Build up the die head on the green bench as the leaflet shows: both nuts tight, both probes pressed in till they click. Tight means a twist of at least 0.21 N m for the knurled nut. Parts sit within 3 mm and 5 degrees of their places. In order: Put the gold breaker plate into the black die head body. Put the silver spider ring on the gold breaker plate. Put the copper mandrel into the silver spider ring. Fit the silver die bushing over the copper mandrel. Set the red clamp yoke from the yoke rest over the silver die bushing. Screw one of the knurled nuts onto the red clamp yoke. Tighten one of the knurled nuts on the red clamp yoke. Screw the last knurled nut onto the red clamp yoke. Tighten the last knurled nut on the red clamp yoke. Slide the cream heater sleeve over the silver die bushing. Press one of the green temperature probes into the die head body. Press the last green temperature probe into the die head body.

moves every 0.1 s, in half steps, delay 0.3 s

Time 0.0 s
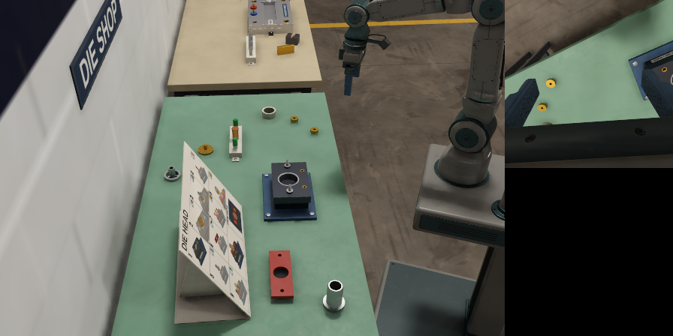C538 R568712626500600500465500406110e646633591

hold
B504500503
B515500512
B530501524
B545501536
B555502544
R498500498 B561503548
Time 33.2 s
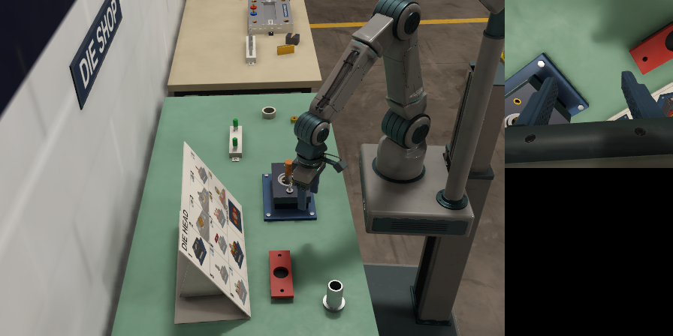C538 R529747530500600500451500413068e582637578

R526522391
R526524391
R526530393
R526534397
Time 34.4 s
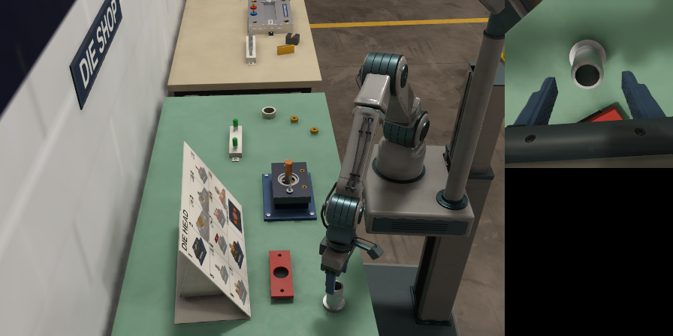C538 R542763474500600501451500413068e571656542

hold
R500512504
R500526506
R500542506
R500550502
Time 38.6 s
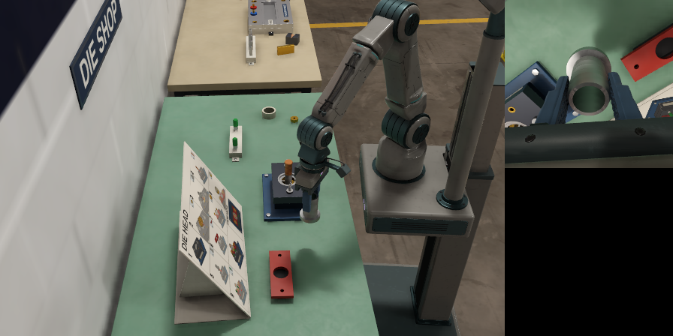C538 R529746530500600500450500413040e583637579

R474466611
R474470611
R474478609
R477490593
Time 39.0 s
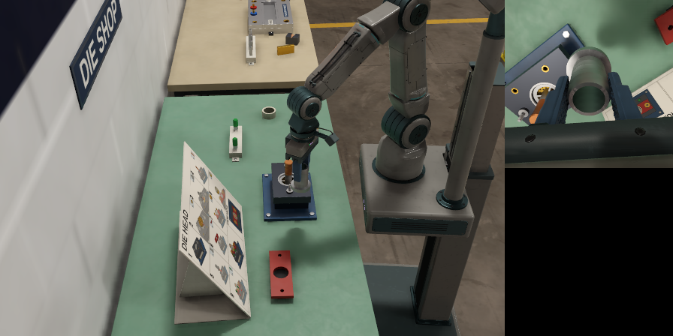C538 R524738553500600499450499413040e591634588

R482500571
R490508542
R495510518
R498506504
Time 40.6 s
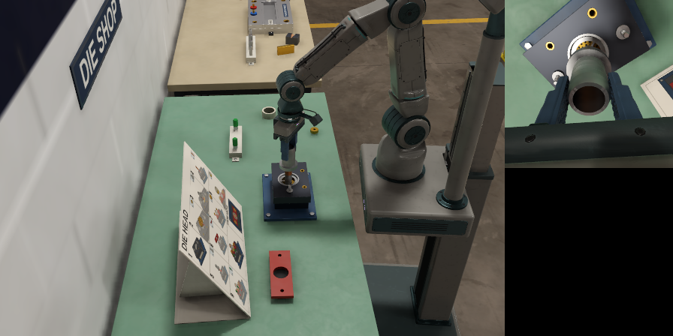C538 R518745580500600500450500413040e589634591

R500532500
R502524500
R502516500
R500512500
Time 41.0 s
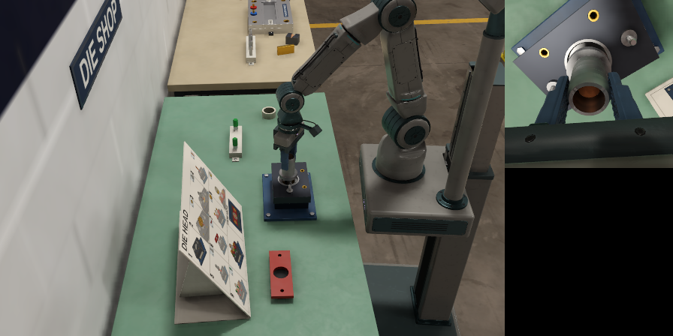C538 R518754580500600500451500413040e583635590

R500506500
hold
hold
hold
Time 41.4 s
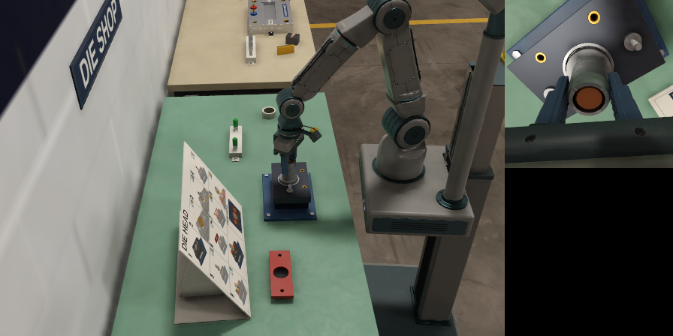C538 R518758580500600500451500413040e579636589

R500498500
R500500500
hold
hold
R500502500500500500516
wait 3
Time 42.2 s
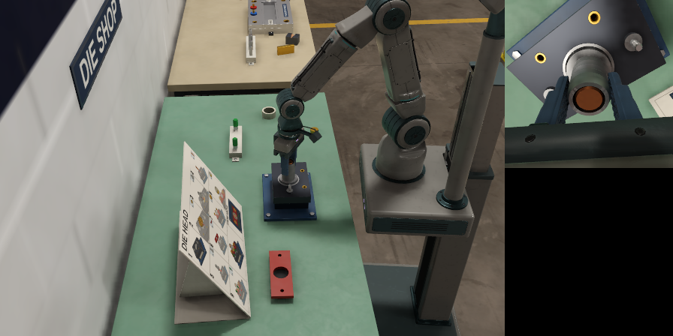C538 R518758580500600500451500413040e579636589

R500494500
R500482500
R500464500500502500500
R502448498
R499444482500506500500
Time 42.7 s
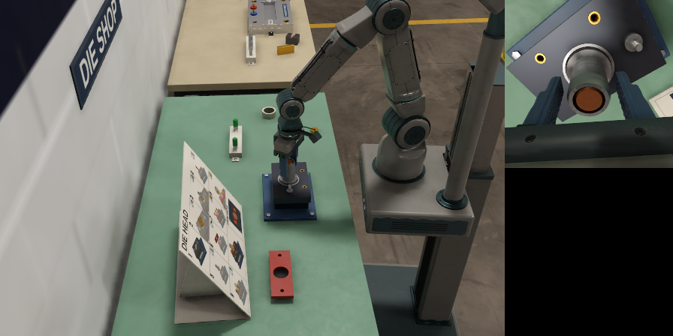C538 R518757580500600500451500413056e580636589

R496454456500514500500
R494476426500522500500
R491496403500528500500
R490510393500534500500
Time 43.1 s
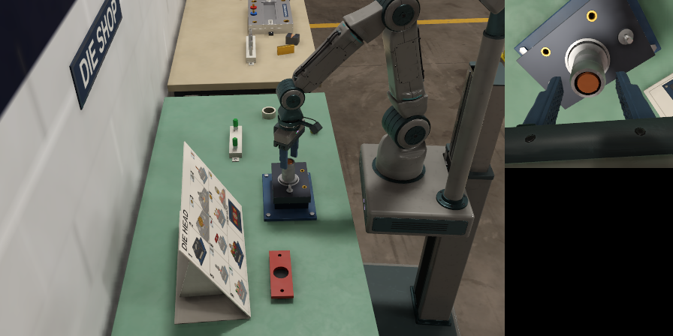C538 R518748579500600500449500414056e586635590

R490518393498536500500
R489524397498538500532
R489528401498538500500
R489530403500538500500
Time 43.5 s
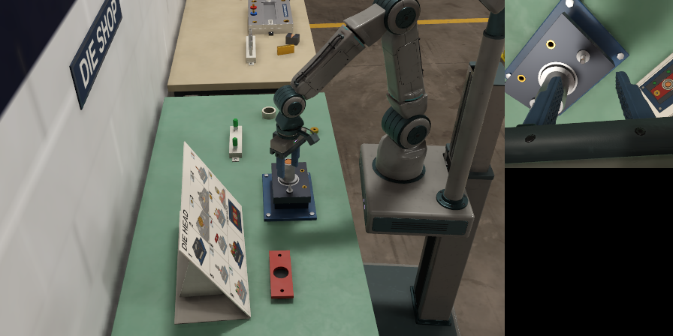C538 R516746561500600501433500425056e583636586

R491532405500538500500
R491534407498538500500
R491538407498538502500
R491542405498538502500
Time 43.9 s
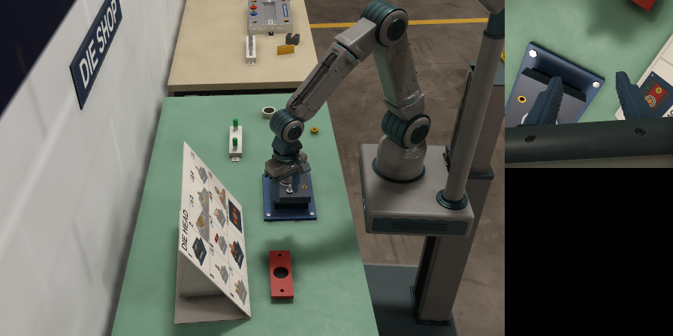C538 R513751540500600501416501446056e574640576

R493546403498538500500
R491550405500536500500
R491556409500532500500
R494556422498526502500
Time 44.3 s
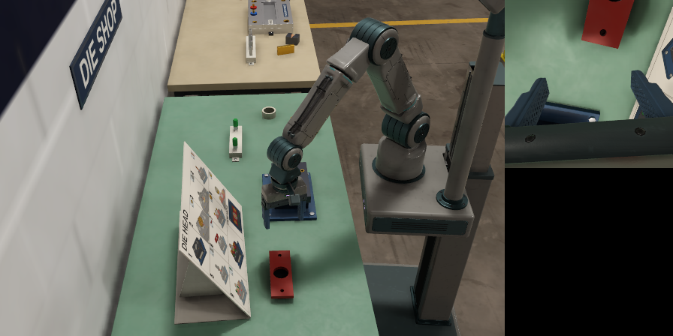C538 R511759521500600500404500471088e567647563

R495552444498520502500
R496538466498512500500
R497524484
R498512494
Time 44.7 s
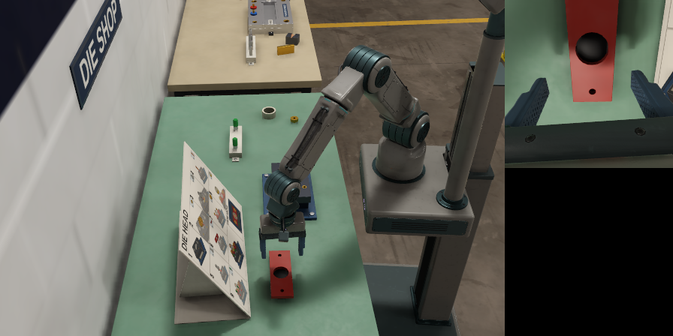C538 R509771502500600501400500494088e561657548

R502504500500500502500
hold
hold
hold
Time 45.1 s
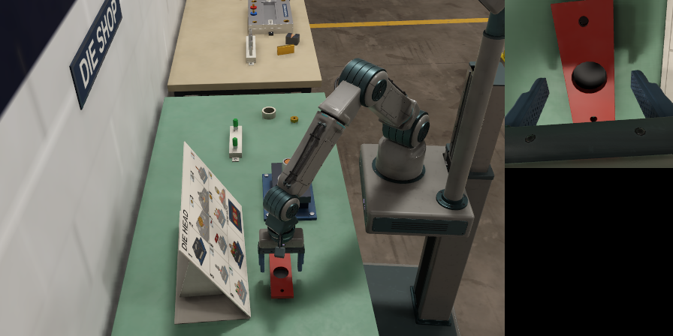C538 R509777497501600500400501500088e559662543

hold
R498506502
R498514504
R498524504500498500500
R500530502
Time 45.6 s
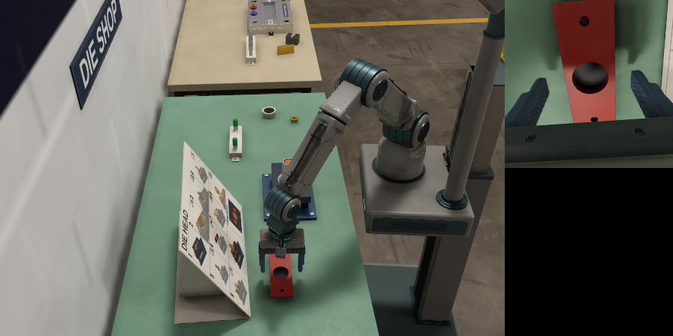C538 R509777497500600500400500500088e559662543

R500524502
R500516500
R500506500
hold
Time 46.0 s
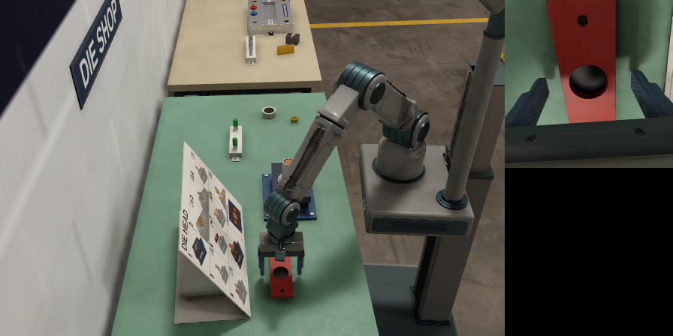C538 R509782498500600500400500499088e557665542

hold
R502500500500500500460
R500500500500500500460
R500500500500500500460
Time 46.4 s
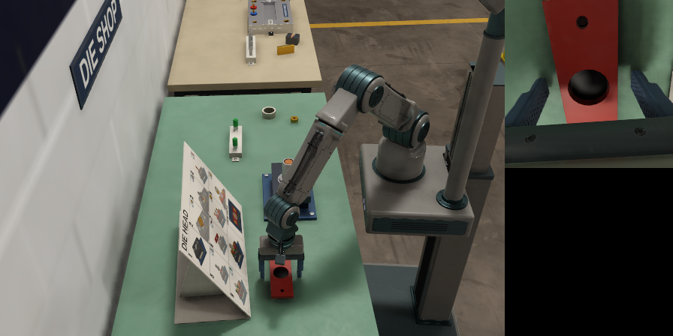C538 R509783498500600500400500499088e557665541

R500498502500500500460
R500498502500500500490
R500498502500500500490
R500498502500500500490
hold
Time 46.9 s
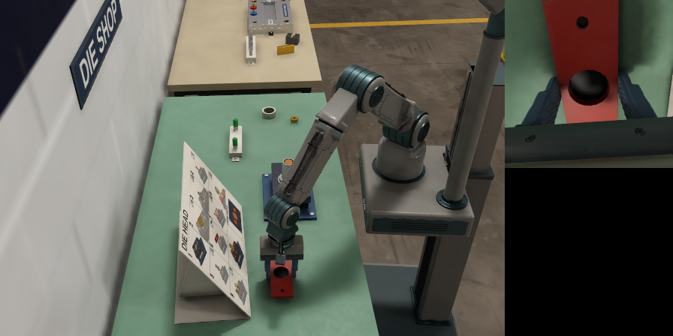C538 R509783498500600500400500499058e557665541

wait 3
R500488500
R502474504
R503456522
R506442546
R504430570
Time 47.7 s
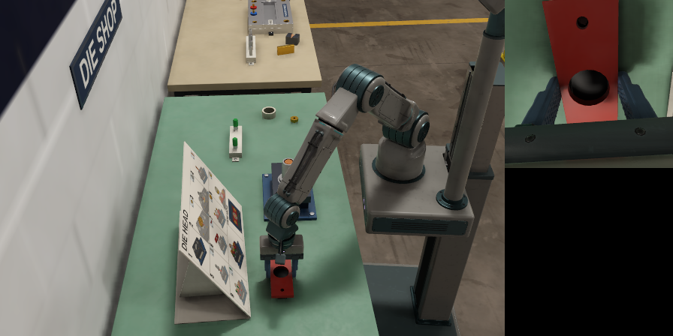C538 R509782498500600500400500499058e557665542

R507428585
R509432593
R509436597
R509438599
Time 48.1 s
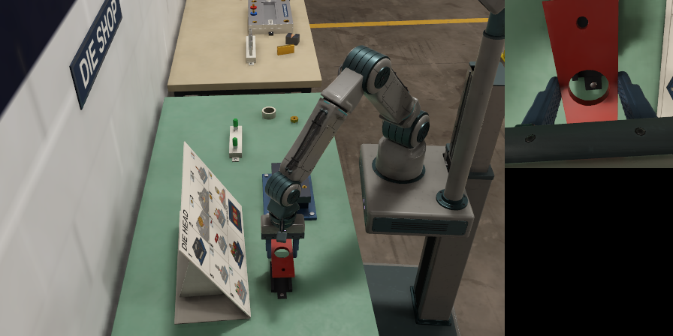C538 R510771509500600500400500499058e561656549

R509440599
R511444601
R511448601
R511450603
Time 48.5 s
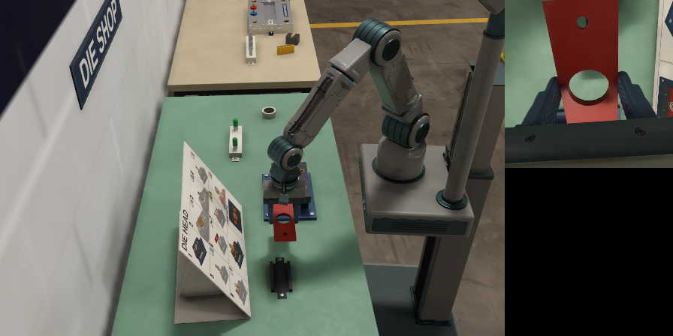C538 R512758528500600500400500499058e569645563

R510452605
R510456607
R510464607
R510476607
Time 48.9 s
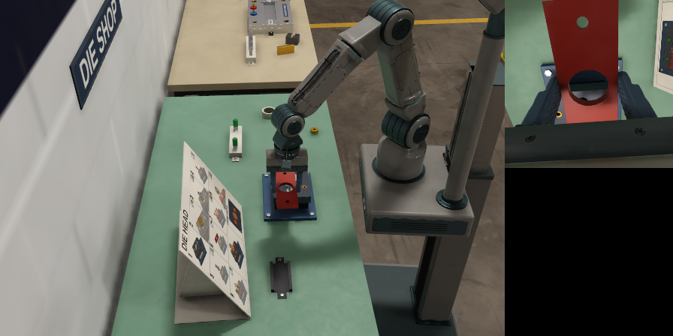C538 R514748549500600500400500499058e578638577

R509490601
R506510578
R505526550
R503526522
